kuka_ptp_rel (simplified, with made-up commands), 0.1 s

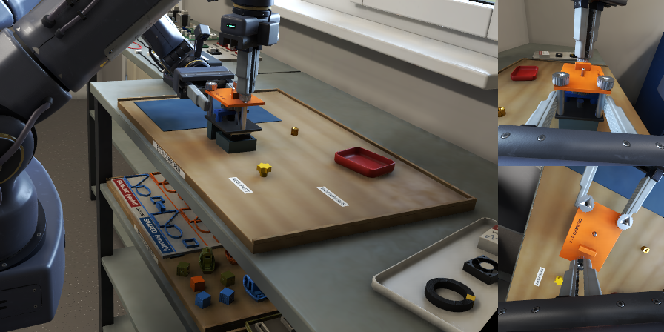R joints -14 52 34 69 -41 82 -67, 509 32 136, 0 0 -100, 88 48 0, 7. L joints 21 51 3 87 56 80 41, 510 116 81, 0 -99 -13, -100 0 0, 65. Torso joints 410. Camera 37 -844 405, 45 80 -39, 88 -46 8

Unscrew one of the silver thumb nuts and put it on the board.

R: PTP_REL {A1 -1.14, A2 -0.52, A3 -2.21, A4 -0.05, A5 1.59, A6 -0.59, A7 12.00}
R: GRIP(8.4)
L: PTP_REL {A1 -0.03, A2 -0.12, A3 0.01, A4 0.03, A5 0.01, A6 0.02, A7 0.09}
L: GRIP(55.4)
SET_torso({t1 -0.9})
